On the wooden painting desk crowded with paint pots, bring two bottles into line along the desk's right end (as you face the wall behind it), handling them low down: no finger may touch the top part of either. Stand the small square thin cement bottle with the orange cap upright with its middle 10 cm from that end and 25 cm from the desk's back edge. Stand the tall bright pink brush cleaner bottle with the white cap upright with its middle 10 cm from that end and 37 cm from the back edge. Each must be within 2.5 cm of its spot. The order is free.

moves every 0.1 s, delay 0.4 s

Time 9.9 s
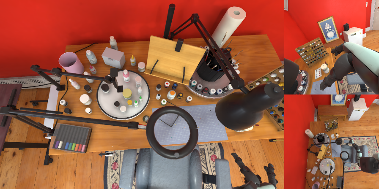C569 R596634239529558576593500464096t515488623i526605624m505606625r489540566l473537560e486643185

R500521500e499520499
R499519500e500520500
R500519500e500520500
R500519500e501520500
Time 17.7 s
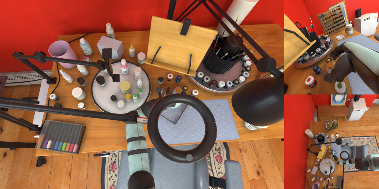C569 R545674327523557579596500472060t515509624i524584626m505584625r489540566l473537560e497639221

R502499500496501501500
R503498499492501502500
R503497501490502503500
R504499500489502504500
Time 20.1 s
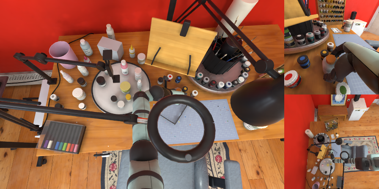C569 R552691330517586547594500465060t515509624i524584626m505584625r489540566l473537560e499625246

Rt500505500i500496500m500495500
Rm500495500
Rt500505500i500496500m500495500
Rt500504500i500495500m500495500
Rt500504500i500495500m500495500
Rt500499500i499494500m500500499
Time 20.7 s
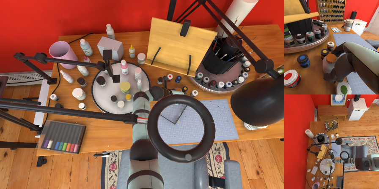C569 R551692330517586547594500465056t515511624i524583626m505582625r489540566l473537560e499625247

Rt500501500i500499500m500499500
Rt500506499i500498499m500497499r500500499l500500499
Rt501513499i500496499m500494499r500500497l500500497
R500499499t501515498i500494499m500493498
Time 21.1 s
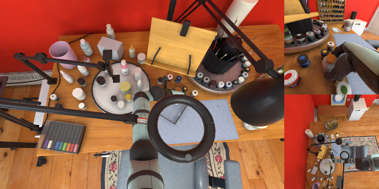C569 R551692330517586547594500465048t515515624i523577626m505577626r489540566l473537560e499625247

R498493495r500500497l500500497
R497486491i499493499m500492498r500500497l500500498
R495480487r500500497l500500498
R494476485500499500500r500500497l500500498
R494479486500497500500
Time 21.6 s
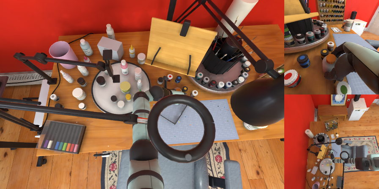C569 R551692330517586547594500465046t515516624i523576625m505577625r489540564l473537558e499625247

R494484489499494500500r500501497l500501498
R494487491499490500500
R493488492500487500500
R493490492500484499500r500501498l500501498
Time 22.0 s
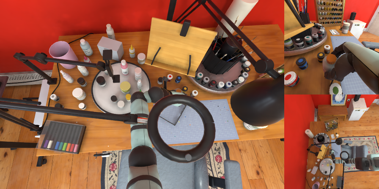C569 R549683325517586547594500466045t515516624i523576625m505577625r489540560l473537555e498629240

R493491494501482500500
R492493493501481500500
R489493491500482500500
R485492490500482500500
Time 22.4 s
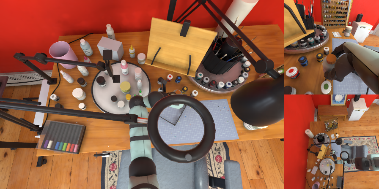C569 R546677320510587549598500480045t515516624i523576625m505577625r488541557l473538553e498635231

R482492490501481500500
R480494487500481500500
R477493485500482500500
R474492485501482500500
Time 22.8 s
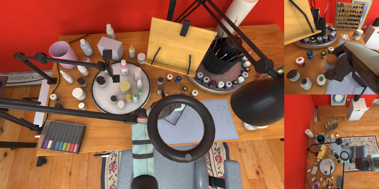C569 R542674318498587550600500504045t515516624i523576625m505577625r488542556l472539551e500640218

R472493483500482501500
R471493482500482501500
R471492484501483501500
R473494484500485501500
